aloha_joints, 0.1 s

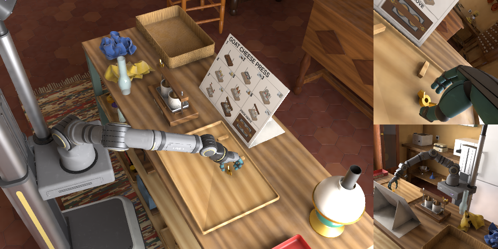R joints 55 58 47 72 -39 31 -5, 602 -223 837, 0 1 -100, 100 -5 0, 37, tips 13 14 105, 18 64 105, 4 64 105. Torso joints 480. Camera 149 -1021 2084, 22 63 -74, 95 -32 1
[0.968, 1.021, 0.828, 1.263, -0.685, 0.536, -0.094, 0.46, 0.013, 0.014, 0.105, 0.018, 0.064, 0.105, 0.004, 0.064, 0.105, 0.480]

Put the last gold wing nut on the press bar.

[0.961, 1.049, 0.811, 1.266, -0.693, 0.504, -0.100, 0.21, 0.013, 0.025, 0.105, 0.018, 0.052, 0.105, 0.004, 0.052, 0.105, 0.480]
